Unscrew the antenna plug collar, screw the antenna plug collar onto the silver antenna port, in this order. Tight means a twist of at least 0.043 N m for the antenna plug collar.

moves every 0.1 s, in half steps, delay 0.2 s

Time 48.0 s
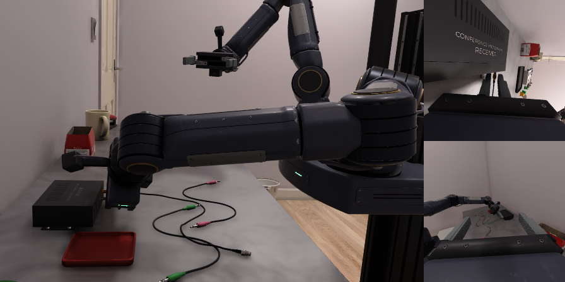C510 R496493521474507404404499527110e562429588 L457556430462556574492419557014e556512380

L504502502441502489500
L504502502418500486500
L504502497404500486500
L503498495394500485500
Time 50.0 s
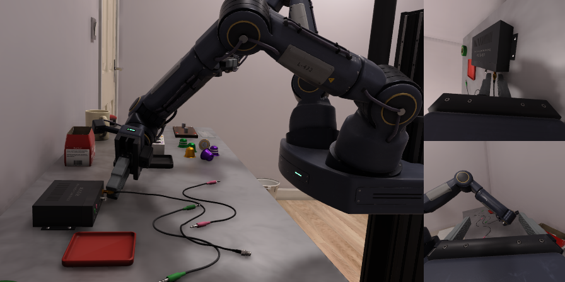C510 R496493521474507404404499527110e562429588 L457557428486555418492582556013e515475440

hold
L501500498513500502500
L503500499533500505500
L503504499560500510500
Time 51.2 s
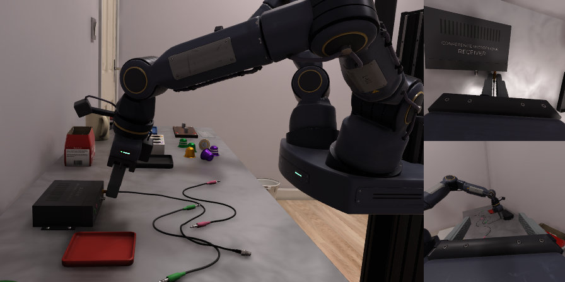C510 R496493521474507404404499526110e562429588 L457557429470591528487467593007e544476394

L504498504564500510500
L504498502542500505500e520588492
L504500502520500501500
hold
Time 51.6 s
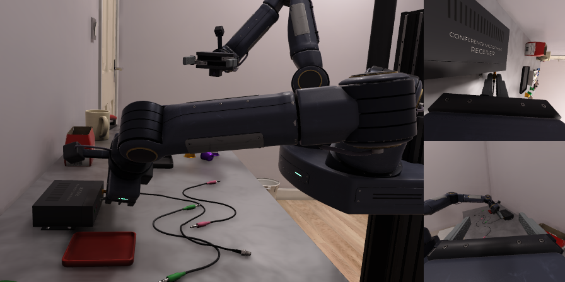C510 R496493521474507404404499526110e562429588 L457556430463558573492420559007e556510380

L504500500
hold
L504500500500500500514
L504500500500500500507
hold
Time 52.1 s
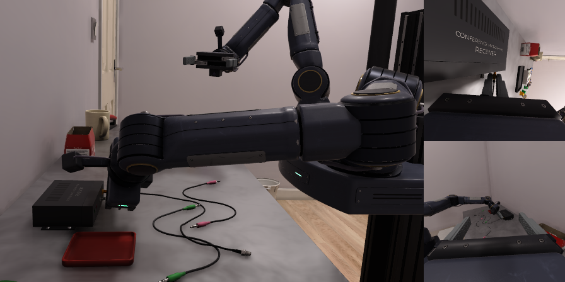C510 R496493521474507404404499526110e562429588 L457556430463556574492418557007e556512380

hold
L503502499486500497500
L502502501465500494500
L500500504440500490500
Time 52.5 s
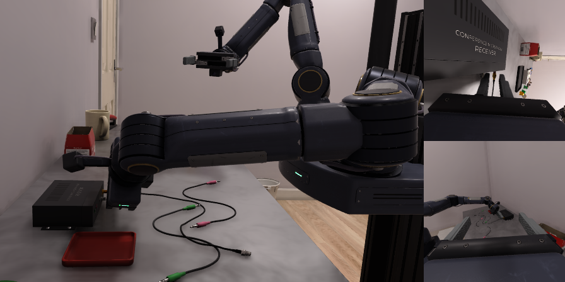C510 R496493521474507404404499527110e562429588 L458557429463556574492419558014e557510380

L501502503418500486500
L501500498402502485500
L503498495395502486500
L504498493394500485500e413400626
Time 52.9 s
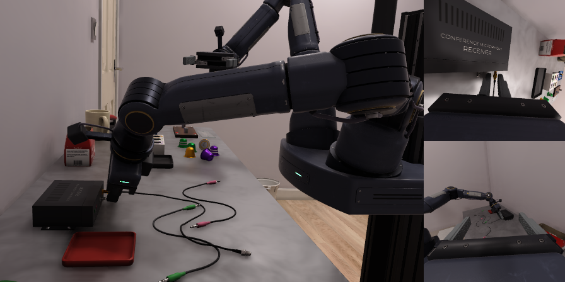C510 R496492521473507404404499527110e562429588 L457558430468583546487448584014e551491384

L501496494392500484500e404444640
L500494496395498486500
L502494496399500488500
L501494498412500488500
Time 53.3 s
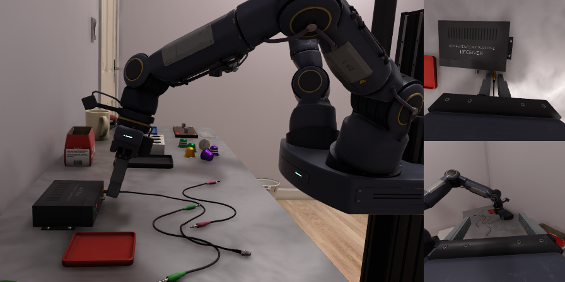C510 R496493521474507404404499527110e562429588 L458558428478594475487523596014e533468410

L503496499429500490500
L504498500454500493500
hold
hold
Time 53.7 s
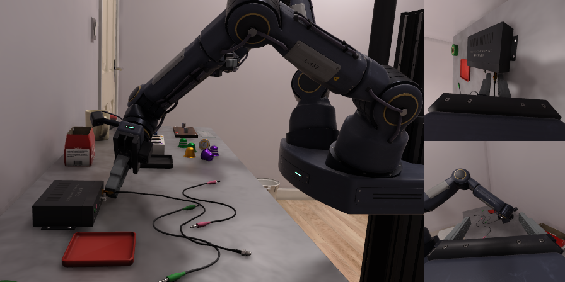C510 R496493521473507404404499527110e562429588 L457556428485562423491577564014e517473436

hold
hold
L502500501
L502502501
hold
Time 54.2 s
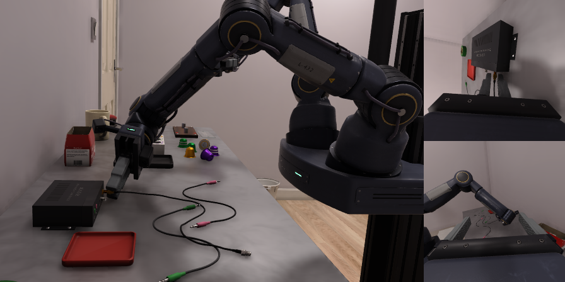C510 R496493521473507404404499527110e562429588 L457557428485556418492582557014e516475439

hold
hold
L503498499500500500486
hold
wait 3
